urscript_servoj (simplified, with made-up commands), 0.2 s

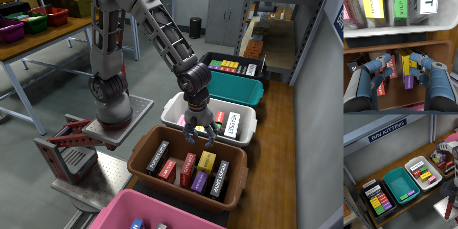R joints 12 12 122 7 37 -15, 718 -80 169, 16 4 -99, 99 -4 16, 40, tips 18 -28 147, 18 28 146, -18 28 146, -18 -28 146. Torso joints 448. Base. Camera 836 -613 731, -31 70 -64, 92 40 0
servoj([0.2148, 0.2084, 2.1376, 0.1247, 0.6513, -0.2701])
rq_move(175)
set_thumb([0.018, -0.028, 0.147])
set_index([0.018, 0.028, 0.146])
set_middle([-0.018, 0.028, 0.146])
set_ring([-0.018, -0.028, 0.146])
set_torso([0.448])
set_base([0.000, 0.000, 0.0000])

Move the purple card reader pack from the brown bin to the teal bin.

servoj([0.3149, 0.3009, 2.0002, 0.0755, 0.7562, -0.3296])
set_thumb([0.018, -0.027, 0.147])
set_index([0.018, 0.027, 0.146])
set_middle([-0.018, 0.027, 0.146])
